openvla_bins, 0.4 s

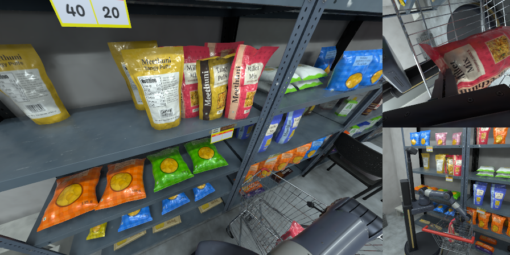R 571 542 633, -76 65 6, 50 52 69, 2. Base. Head 13 38. Camera 1581, 0 -79 -61

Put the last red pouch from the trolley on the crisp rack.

128 128 128 128 128 128 0 128 128 128 128 128
